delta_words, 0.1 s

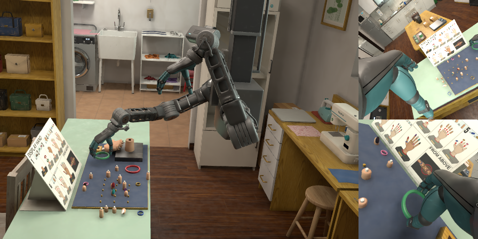R -341 911 1825, -2 100 -1, -87 -2 -50, 71, tips 15 6 124, 21 92 126, 4 92 125, -12 87 122. L 14 418 1413, 0 100 0, 100 0 7, 96, tips 15 12 123, 21 -106 124, 4 -106 125, -13 -107 122. Base. Camera 980, 2 35 94, 100 -7 0

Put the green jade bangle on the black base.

R right 28 up 35 away 30 ccw 12 close 15t500517499i500490500m500492500r500500500 L right 0 B500500500
